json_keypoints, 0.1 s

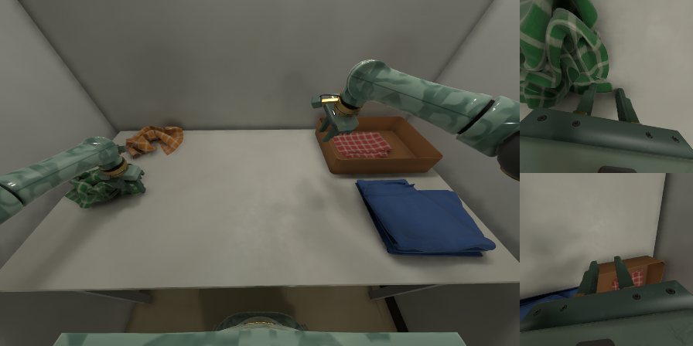R 634 -218 201, 32 11 -94, 92 20 34, 29. L 538 468 17, 6 6 -100, 2 -100 -6, 35. Base. Head 0 49. Camera 152 0 552, 66 0 -75, 0 -100 0
{"right": {"points": [595.1, -231.5, 313.5, 611.4, -223.0, 192.4, 656.6, -213.2, 209.1]}, "left": {"points": [530.6, 460.2, 136.6, 538.7, 440.1, 15.4, 537.8, 494.9, 18.7]}, "base": [0.0, 0.0, 0.000], "head": [-0.001, 0.850]}

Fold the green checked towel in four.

{"right": {"points": [595.1, -231.2, 313.5, 611.3, -222.7, 192.4, 656.5, -213.0, 209.1]}, "left": {"points": [530.1, 460.3, 134.3, 538.1, 440.2, 13.1, 537.3, 495.0, 16.4]}, "base": [0.1, 0.0, 0.000]}
